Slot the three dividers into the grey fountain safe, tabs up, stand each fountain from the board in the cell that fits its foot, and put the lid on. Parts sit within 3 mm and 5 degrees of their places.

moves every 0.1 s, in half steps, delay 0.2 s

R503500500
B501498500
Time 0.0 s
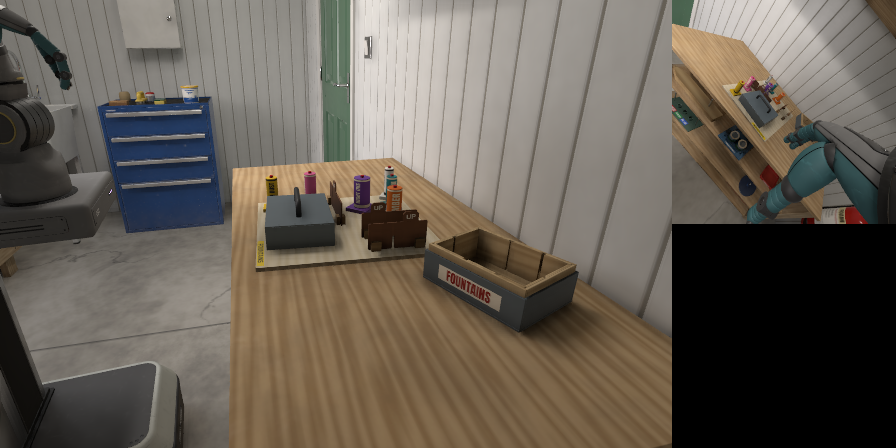C522 R391502404500600500596499529081t513490603i518589604m503590605e331461463

B504492499
R503500500 B509483498
B514473496
B518465495
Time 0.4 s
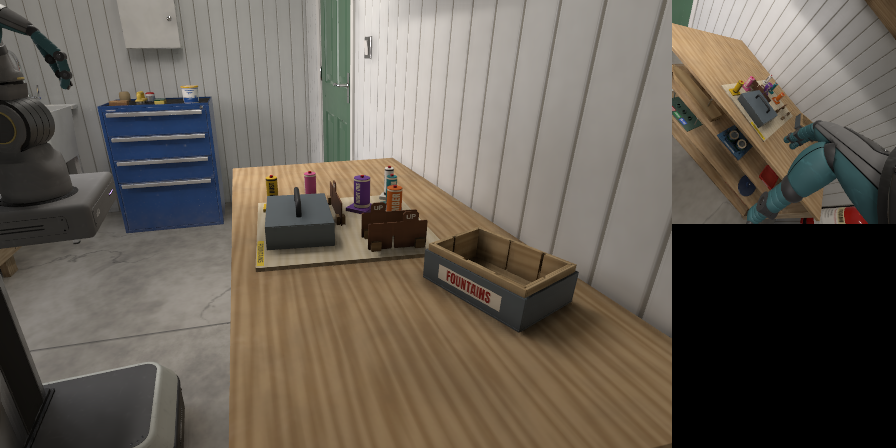C522 R392502403501600500596499529081t513490603i518589604m503590605e332461462

B521457494
B525450494
B528444493
B531439492
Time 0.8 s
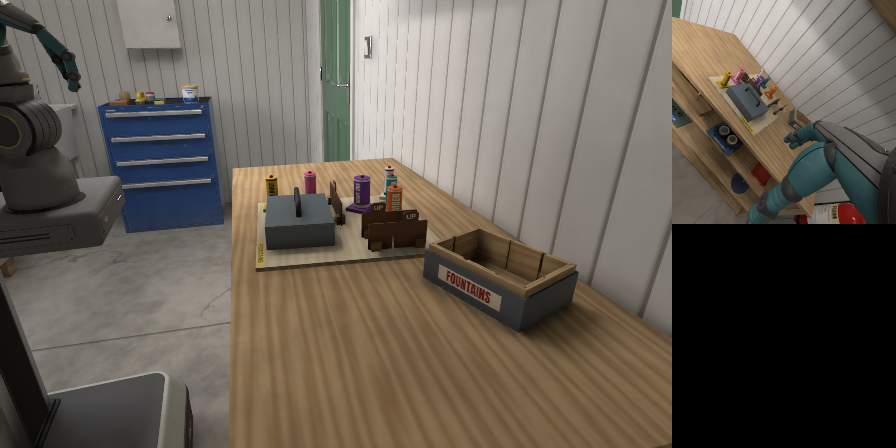C522 R403502390501600500596499528081t513490603i518589604m503590605e342461451

B532435491
B533433491
B534432491
B534432491
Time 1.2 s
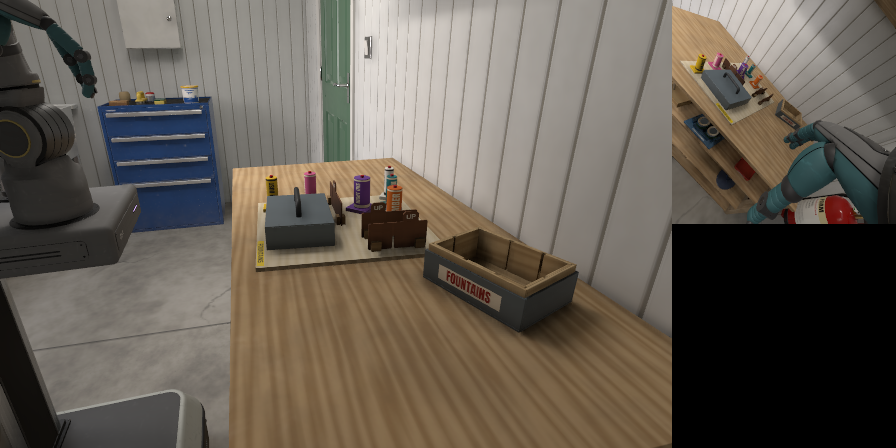C522 R420502368501600500597499525081t513490603i518589604m503590605e360461432

B533433491
B532436492
B530440492
B527446493
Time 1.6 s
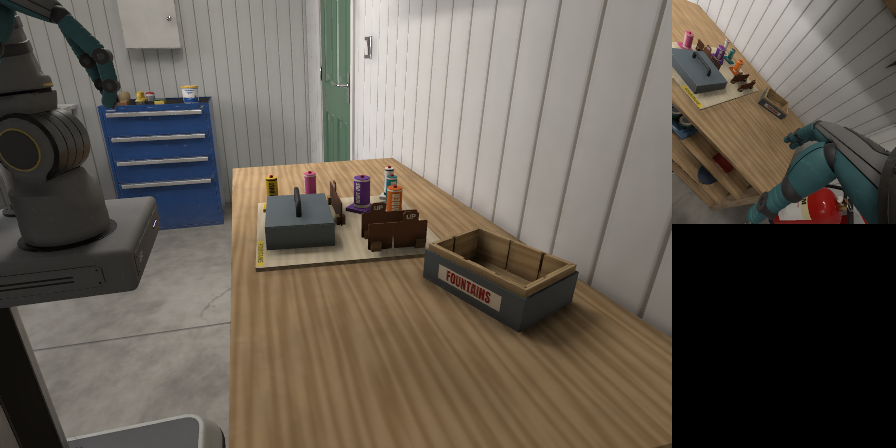C522 R438502344501600500597499523081t513490603i518589604m503590605e379461409

B524452493
B521459494
B517467496
B512476497
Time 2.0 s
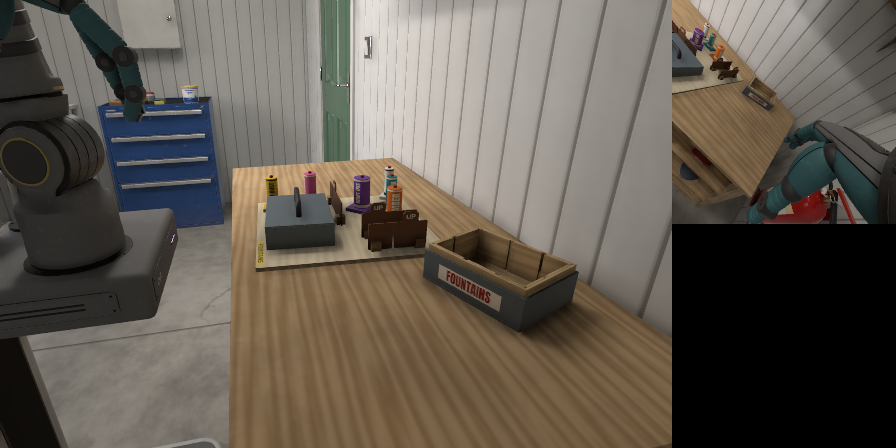C522 R452502324501600500598499521081t513490603i518589604m503590605e395461390

B508485498
hold
hold
hold
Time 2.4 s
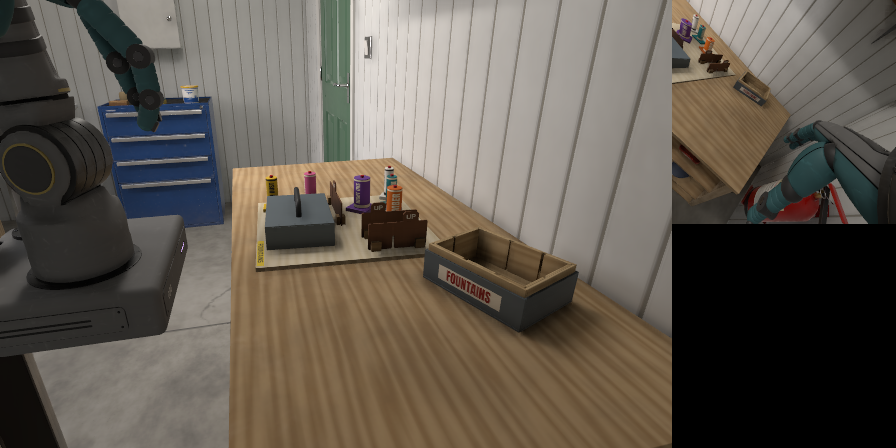C522 R458503316500600500598499520081t513490603i518589604m503590605e403461380

hold
hold
R516508515t500503501i500497501m500497500
R532516533497500500500t500509501i500491501m500491500
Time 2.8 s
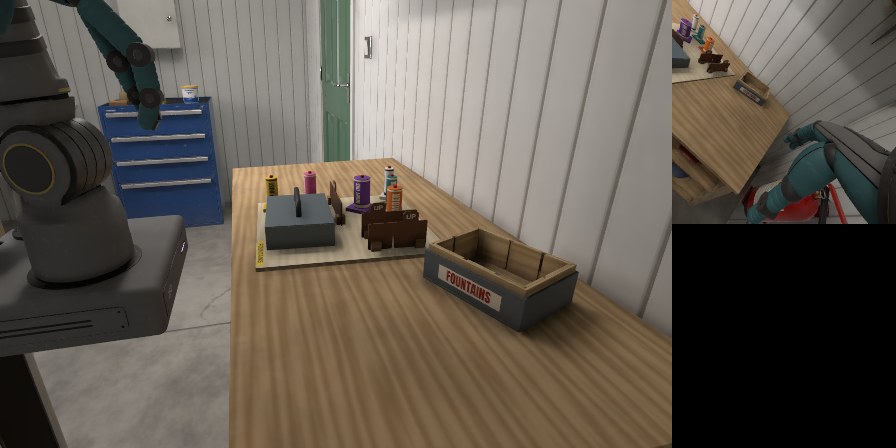C522 R457502317501600500598499520081t513490603i518589604m503590605e403461380

R556528560494500497500t500512501i500489501m500488500
R573536582491500497500t500512500i500488500m500488500
R585544602490500496500t500511500i500490500m500488500
R592550615489500497500t500511500i500489500m500488500
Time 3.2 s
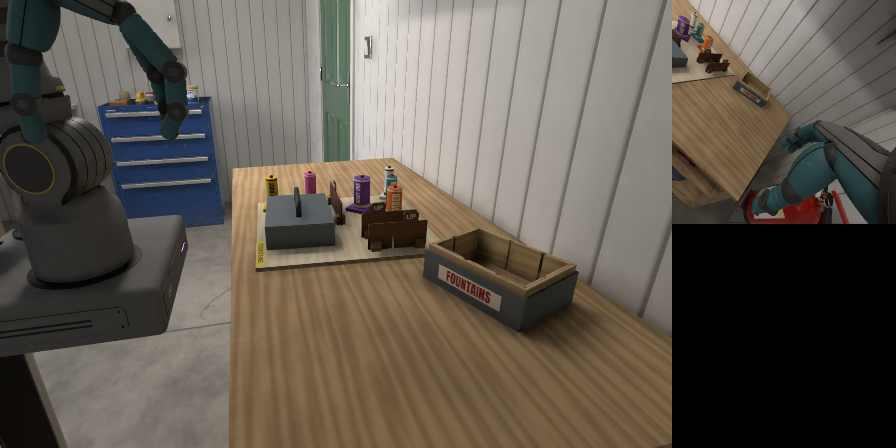C522 R463505322501600499598499520067t513500605i518579606m503580605e399461381

R590554623487500496500t500513500i500489500m500488500
R588554630487502496500t500512500i500489500m500488500
R581554635489502495500t500510500i500489500m500489500
R579554637489500495500t500503500i500494500m500495500
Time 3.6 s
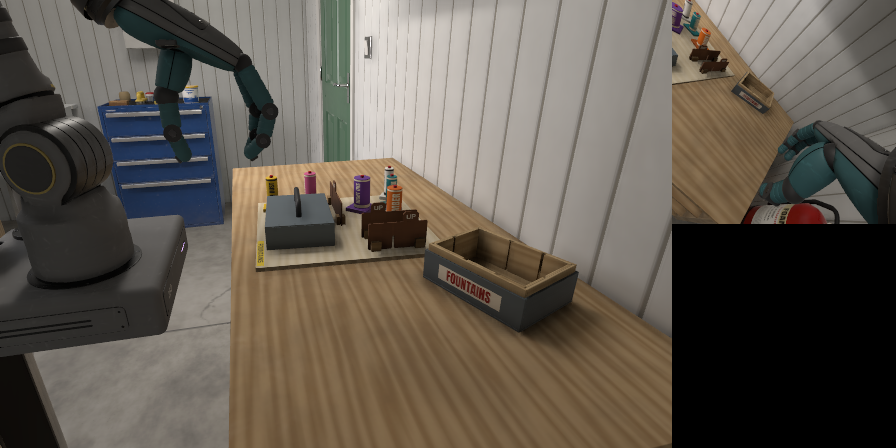C522 R477513340502600492598499520039t513514605i518565606m503565605e391463383

R570554640489500495500t500503500i500496500m500496500
R566554645489500495500t500502499i500497499
R559554646489500495500t501512497i500491497m500495498
R553552649489500495500t500502500i500498500m500499500
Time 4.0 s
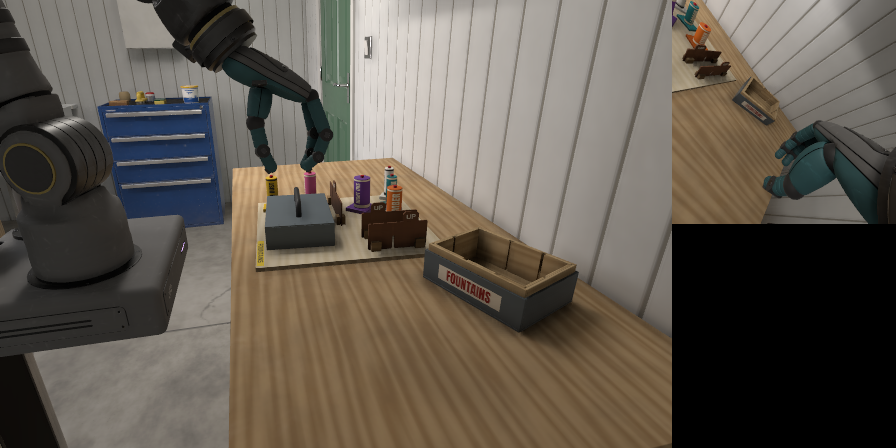C522 R489522361504599485598499519024t513520605i518557606m503557605e389463386

R545552652489500495500t501507498i500496499m500498499
R539552655489500495500t499497501i500504501m500502501
R532550656489500495500
R526548654489500495500
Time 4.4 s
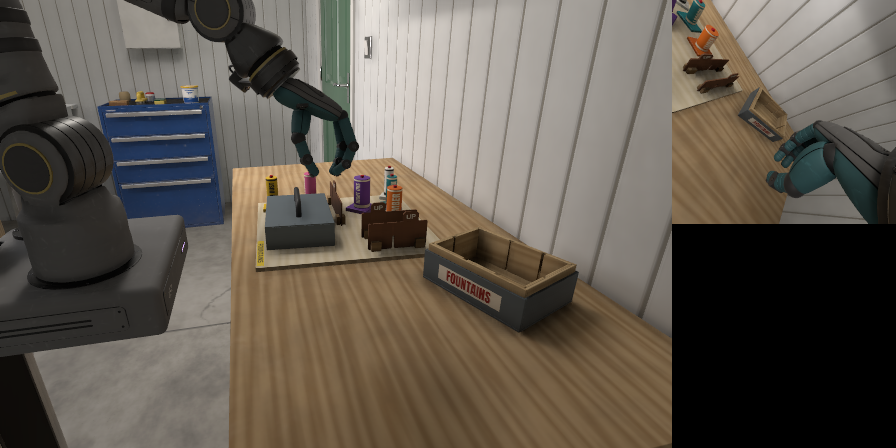C522 R497530384507597478598498519013t513527603i518551604m503554605e393462390

R518542643490500496500
R512536629493500496500
R506532612493500496500t500499500
R504528602493500496500
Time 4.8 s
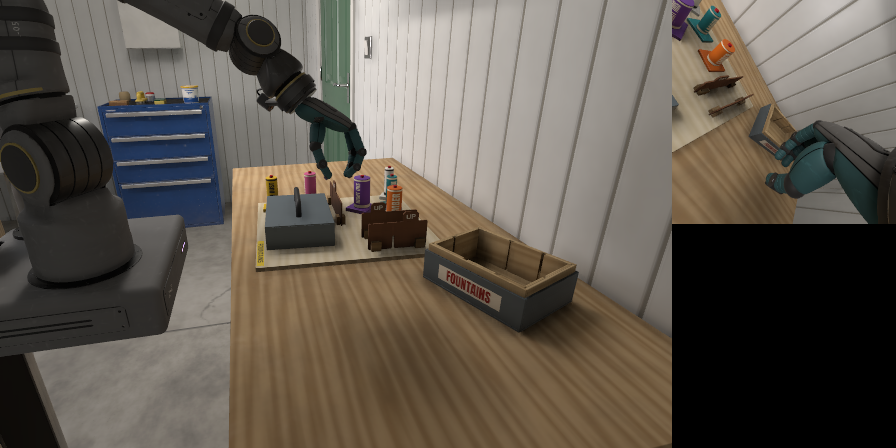C522 R501537408508595471598497519019t512524604i518555605m503556605e402461395

R504522593
R503518589496500496500e607514453
R501518588496502496500
R499522591494502494500
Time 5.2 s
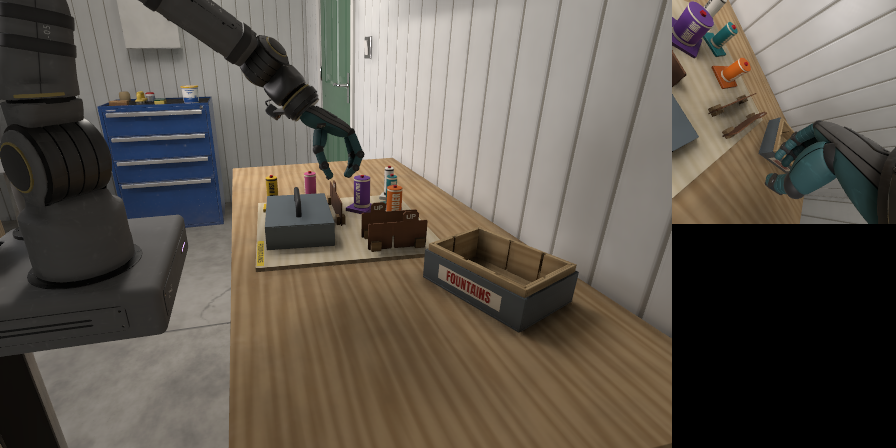C522 R502542424509594467598497519020t512523604i518555605m503556605e413461392

R499524596493500496500
R497528603493500496500
R495532620491500497500
R492536637490500496500
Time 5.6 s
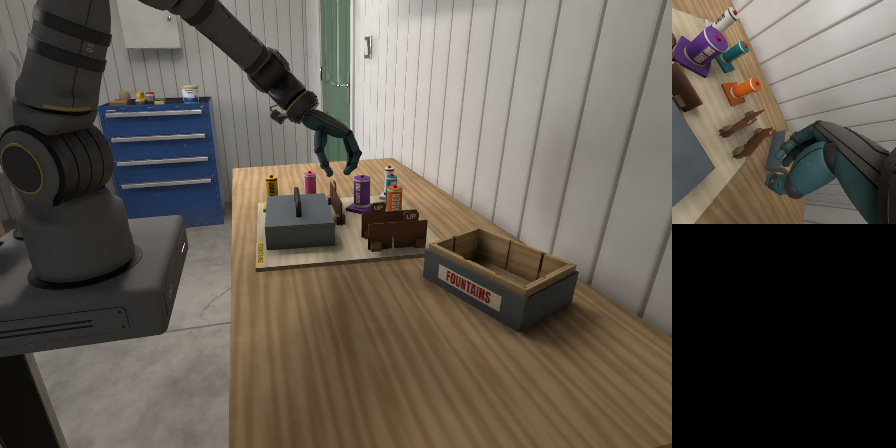C522 R502545439511593464598495519020t512523604i518555605m503556605e432466388

R491540653487500496500
R490542657487500496500e563600631
R491540653487500496500e539604635
R491538642489500495500e516604630
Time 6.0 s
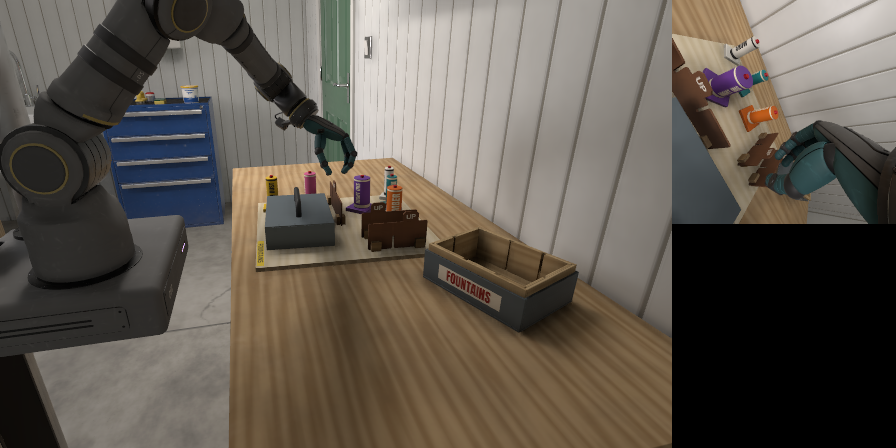C522 R501551460512590458598495518020t512523604i518555605m503556605e447476400

R492530615491500494500
R493524585
R496512547497498497500
R499504521
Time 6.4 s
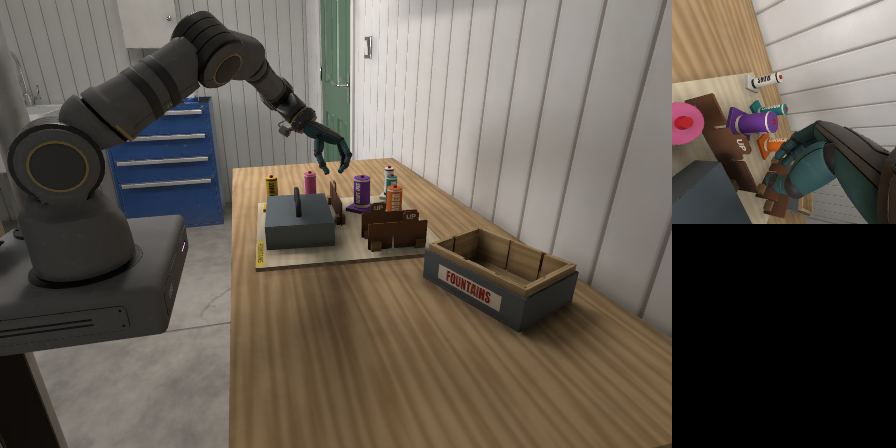C522 R500557482514587452598494518020t512523604i518555605m503556605e452493421

hold
hold
hold
hold
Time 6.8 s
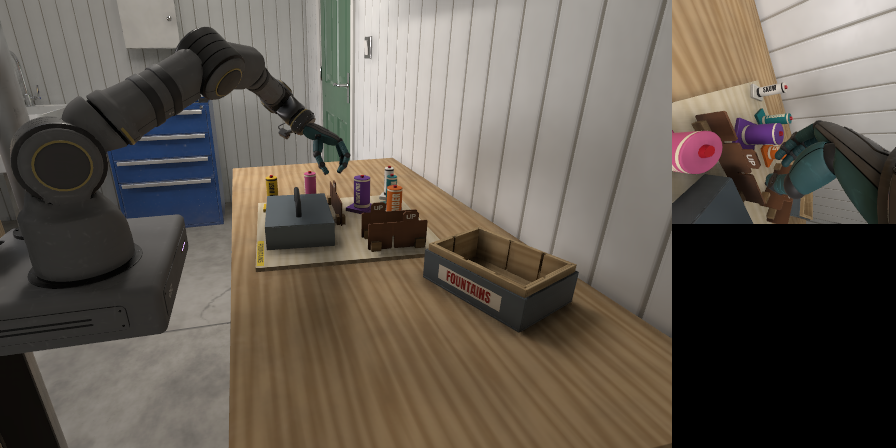C522 R499558487515586452598494519020t512523604i518555605m503556605e450498427

hold
R503498497
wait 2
R506512500500502500500
R507528504
R507544504500504500500
R507548504
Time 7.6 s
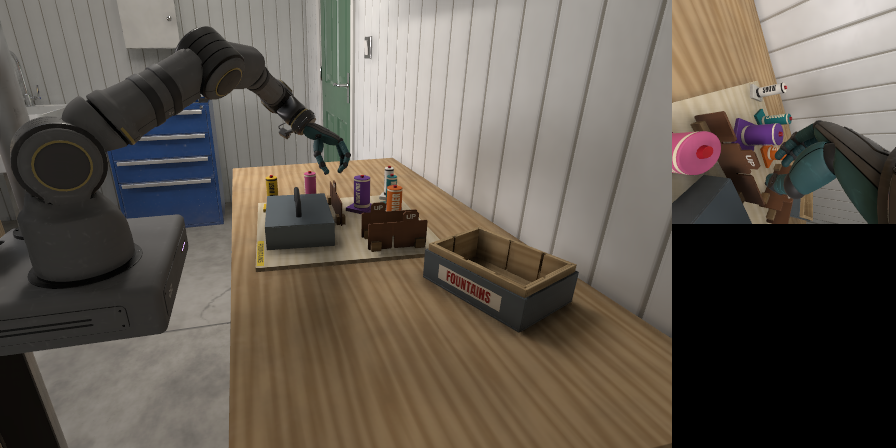C522 R499558487515586452598494519020t512523604i518555605m503556605e451498427

R504544501
R503538500
R501526499
R500514497
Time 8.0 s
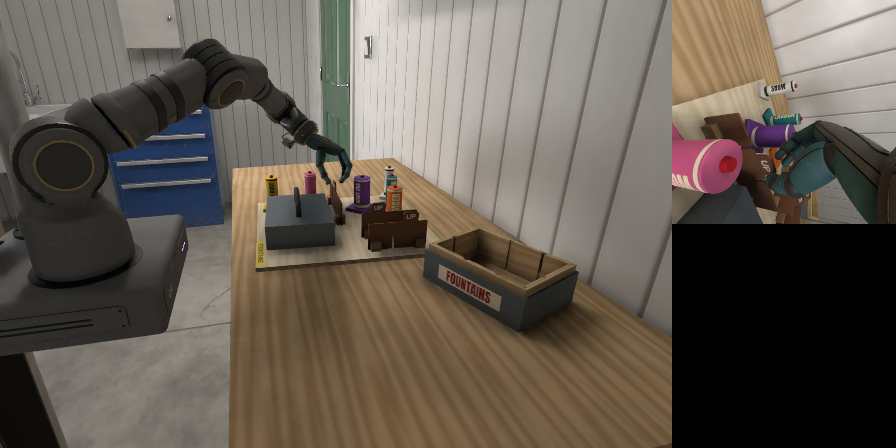C522 R501565487514586451598494517020t512523604i518555605m503556605e451502430

hold
hold
hold
Rt500502500i500498500m500497500
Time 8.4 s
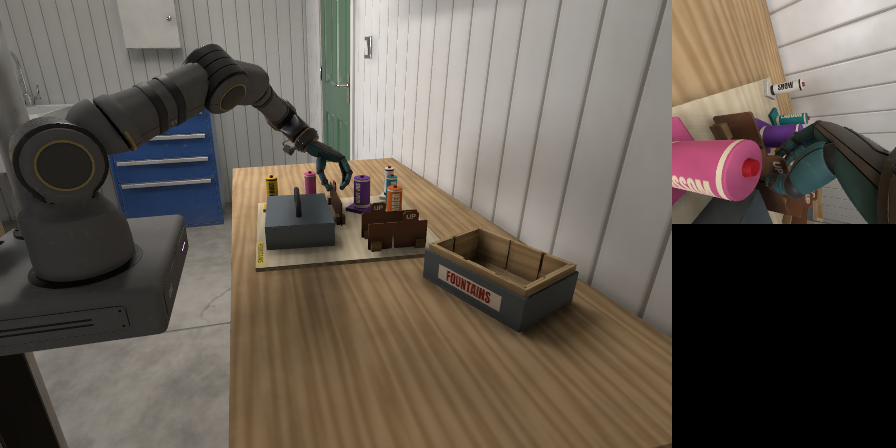C522 R501568487514586451598493517020t512523604i518555605m503556605e451504430

Rt500504500i500496500m500495500
Rt500504500m500495500
Rt500504500i500496500m500494500
Rt500504500i500496500m500494500
Ri500496500m500494499
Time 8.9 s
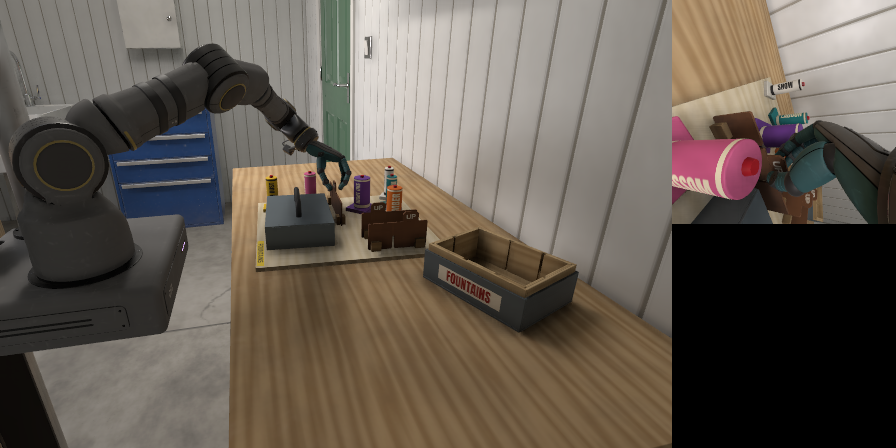C522 R501568487514586451598493517012t513526604i518552605m503551605e451504430

Rt500504500i500496500m500494499
Rt500504500i500495500
Rt500504500i500495500m500497500
Rt500501500m500499500
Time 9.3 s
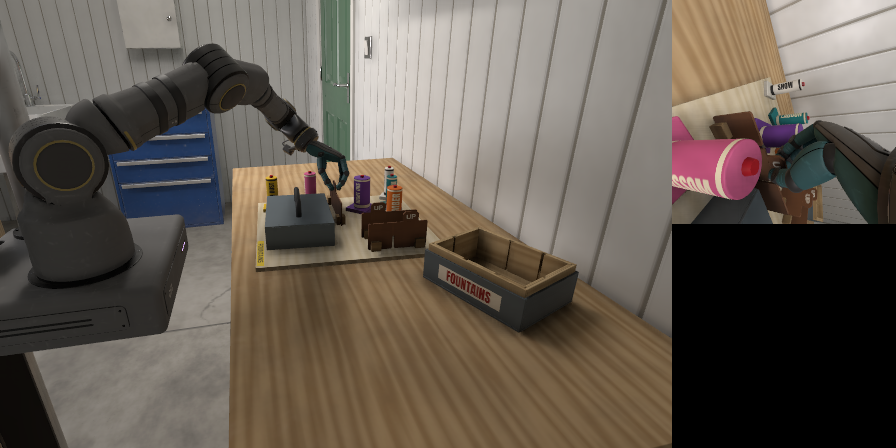C522 R501568487514586451598494517003t513530604i518547605m503544605e451504430

Rt501504499i500499499m500498499
Rt501507497i500498498m500497498
R501498499
R501484499t500508498i500497499m500496499
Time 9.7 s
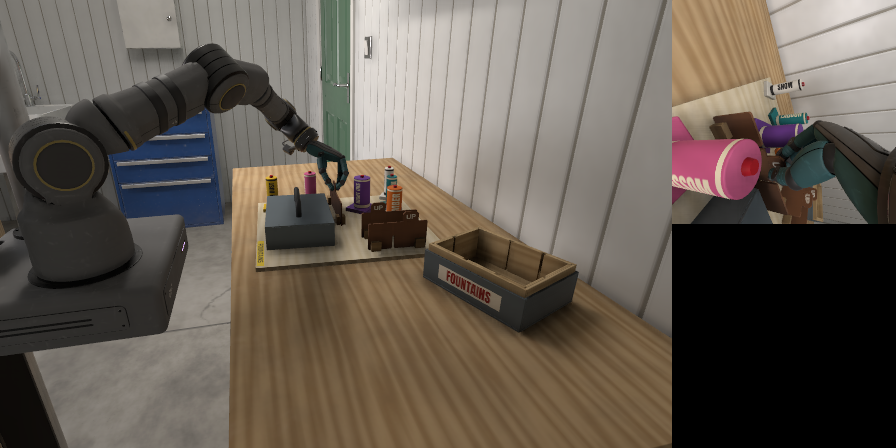C522 R501568487514586451598494517000t513531605i518544605m503544605e451504430

R501464499t500507498
R501440499m501496498
R500422497m501495498e496472487
R503404491501496501500
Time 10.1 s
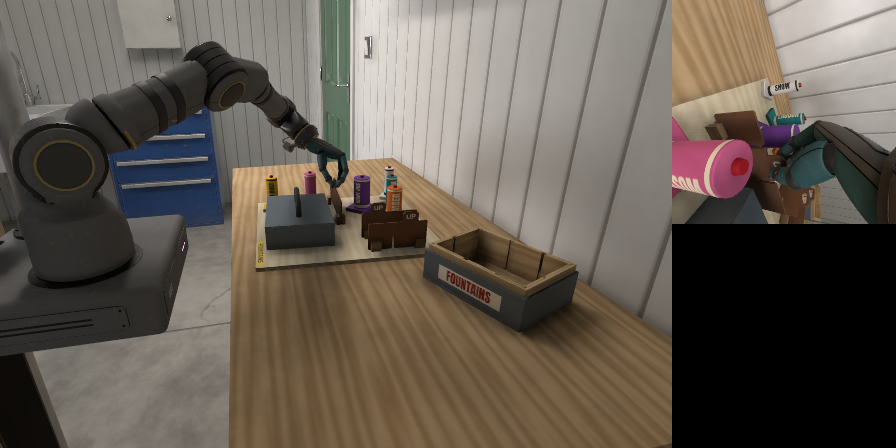C522 R501566487514586451598494517000t513532604i518544605m503544606e451503430

R507394479501488501500
R519404449501468504500
R530428418502448507500
R538458392502432510500e499394337
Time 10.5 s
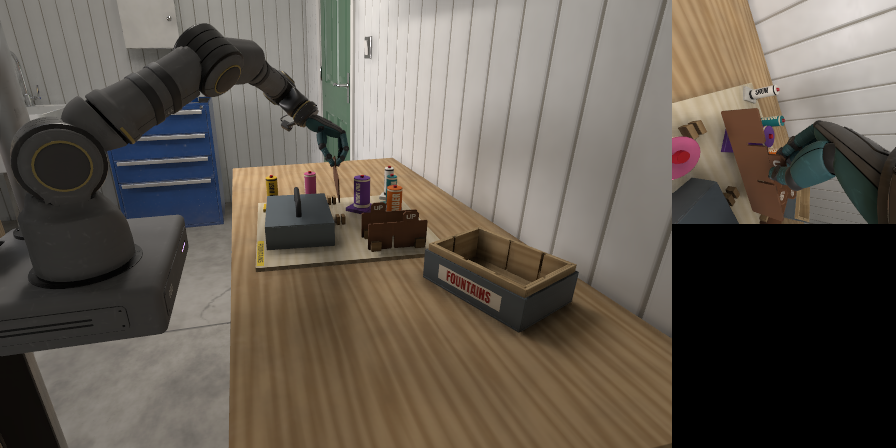C522 R501551486515587453598494521000t513532604i518544605m504542606e450497427

R539480379502424510500e485406329
R539492376500420508500e469424336
R538498375500418508500e457442347
R539502374499418507500e457464355
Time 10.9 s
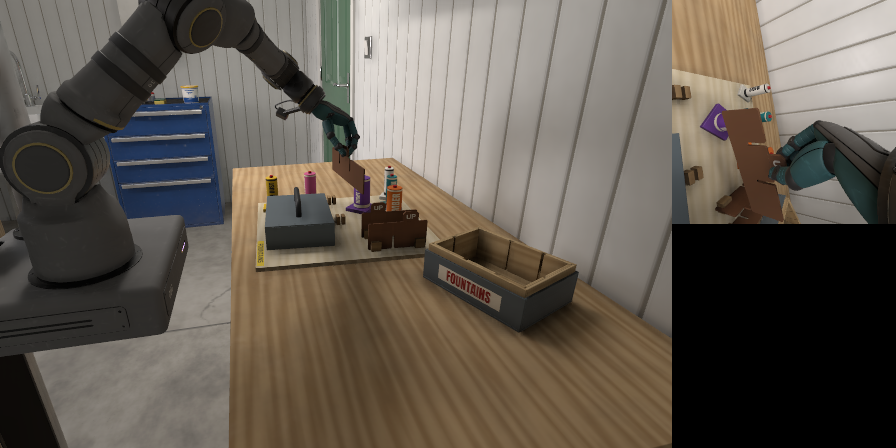C522 R507544470527588461584497554000t513532604i518544605m504542606e450480404

R539504376502420507500e472492353
R541502381506424503500e495530344
R541500389508428500500e517572330
R539496399511436497500
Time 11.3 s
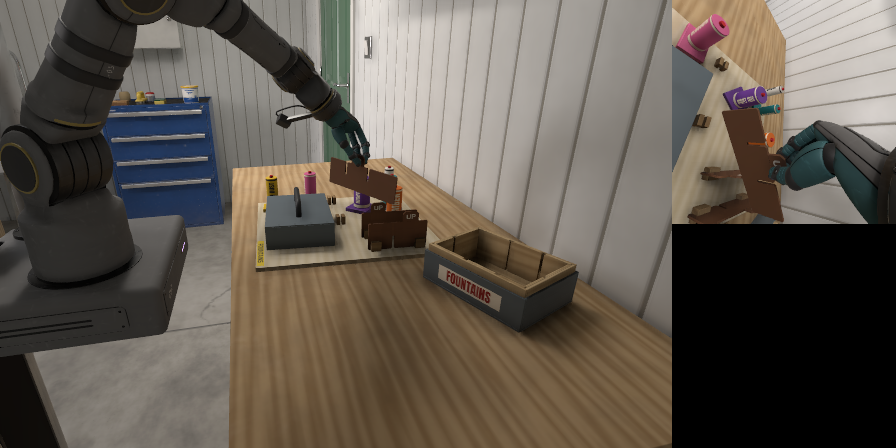C522 R513545451538589476553501585000t513532604i518544605m504542606e444473381

R535496409513442496500
R531496419513450496500
R530500423511450497500
R535502412513444496500
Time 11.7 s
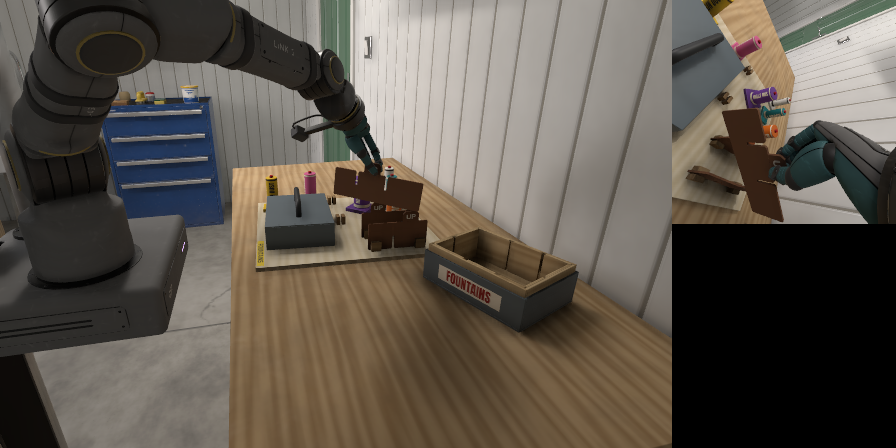C522 R519544436545589495520495598000t513532604i518544605m504542606e447486355

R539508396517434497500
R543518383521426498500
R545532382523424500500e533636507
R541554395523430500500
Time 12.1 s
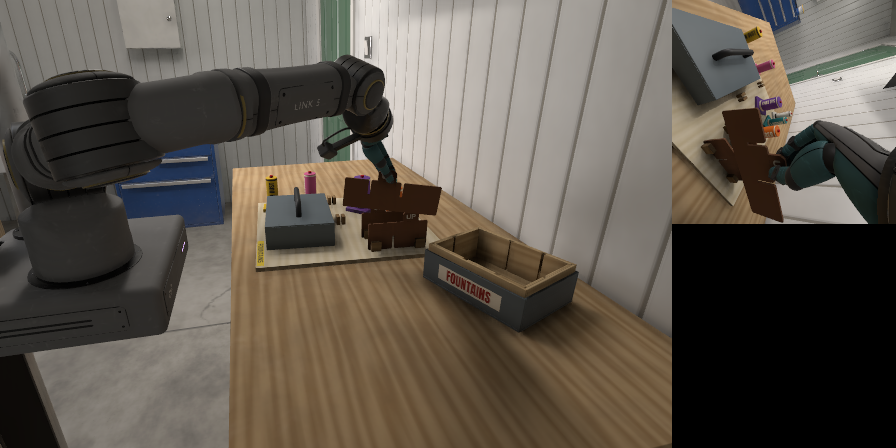C522 R524544422545588516489488599000t513532604i518544605m504542606e449509340

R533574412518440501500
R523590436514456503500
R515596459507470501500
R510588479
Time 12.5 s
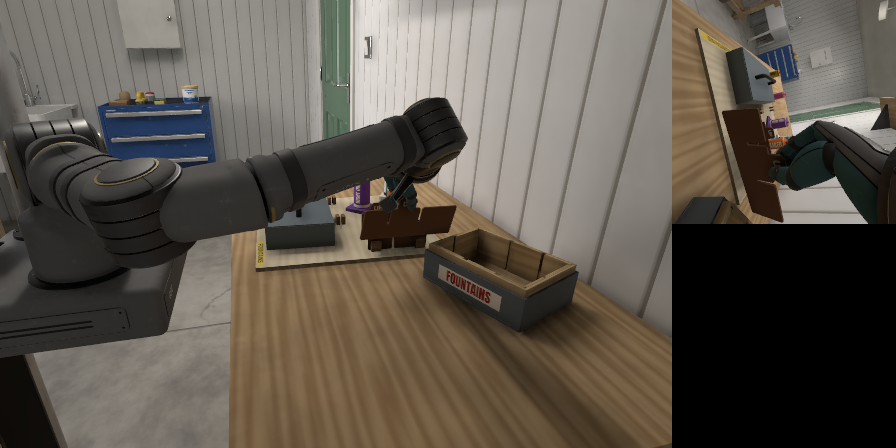C522 R530552406534584542454476585000t513532604i518544605m504542606e454529342

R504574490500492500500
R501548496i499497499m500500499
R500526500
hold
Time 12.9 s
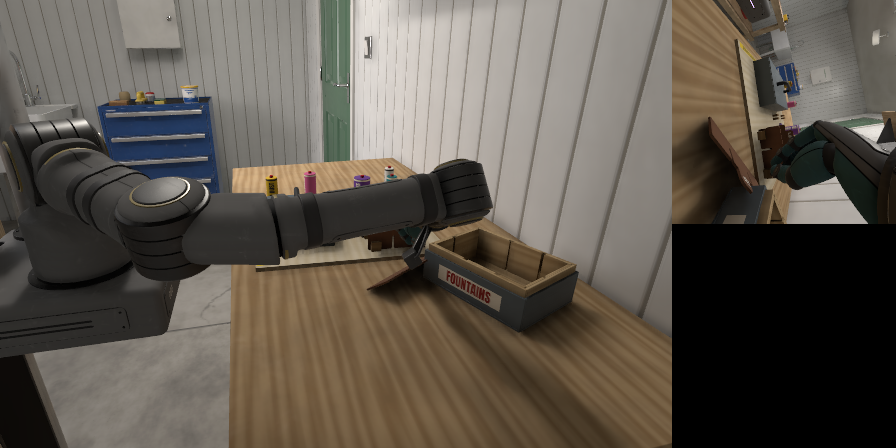C522 R532566403529583547446474580000t513535603i518543605m504540605e458535347

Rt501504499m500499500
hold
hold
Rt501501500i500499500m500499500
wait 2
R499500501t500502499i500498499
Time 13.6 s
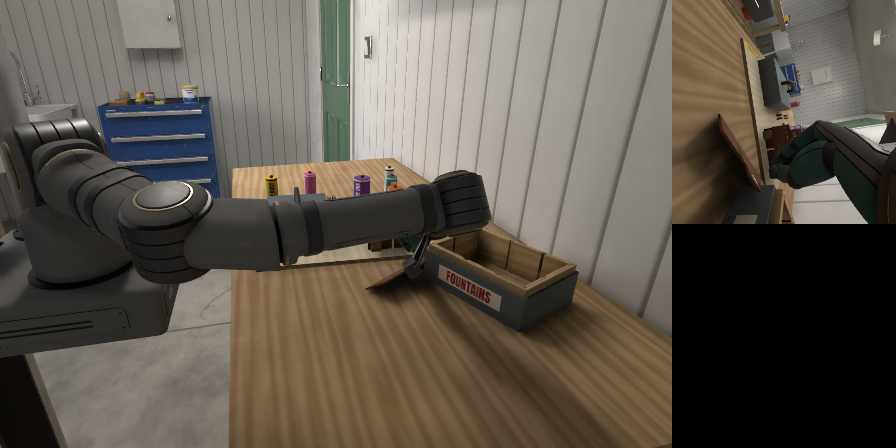C522 R532568403529583547446474580000t513534604i517543605m504541605e458536348

Rt500503499
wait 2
R499502501498504493500
R494506503498510482500
R489510503495518468500e444526446
R485512504494524458500e425522433
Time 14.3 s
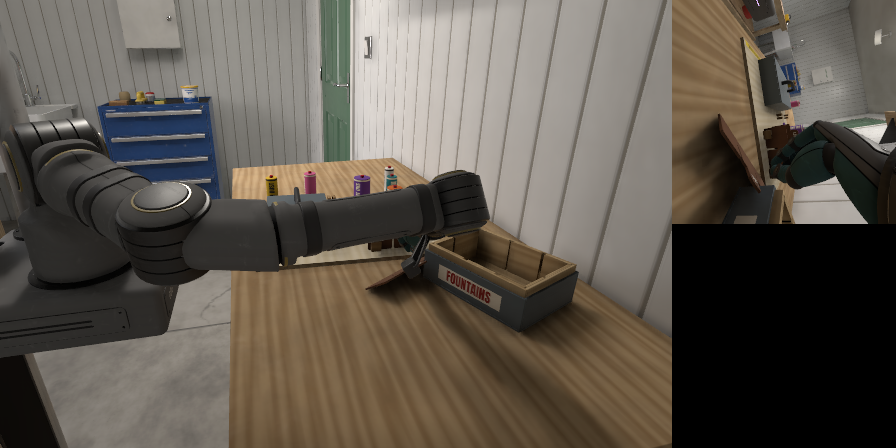C522 R532569403531583547446475580000t513535604i518543605m504541605e457536347

R483516506492526451500e418512432
R483520506492526451500
R485528504494520460500
R489532503495514473500
